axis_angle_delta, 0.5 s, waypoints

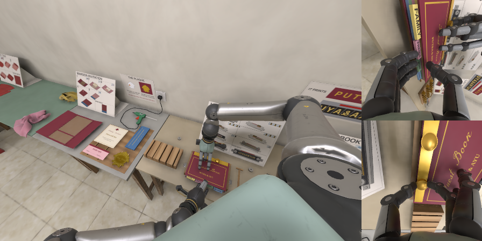R 395 -321 77, -5 3 -100, -82 57 6, 19, tips 0 -19 144, 23 79 145, 0 18 146, -23 79 145. L 258 -231 67, 37 -72 -58, 26 -52 81, 16, tips 0 18 144, 23 -16 147, 0 -16 147, -23 -16 146. Base. Head -26 46. Camera 125 -37 756, 62 -30 -72, -44 -90 0

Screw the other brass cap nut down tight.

right position: -0.4 -0.3 2.0; rotation: 0.08 -0.09 0.99 1.0; gripper: 2.4; thumb: 0.0 -0.3 -0.1; index: 0.0 0.0 0.0; middle: 0.0 0.3 0.0; ring: 0.0 0.0 0.0
left position: 0.1 -0.1 0.0; rotation: -0.41 -0.68 -0.61 0.3; gripper: 1.7; thumb: 0.0 0.1 0.0; index: 0.0 0.7 -0.2; middle: 0.0 -0.1 0.0; ring: 0.0 0.0 0.0
base: 0.0 0.0 0.0
head: 0.1 0.0
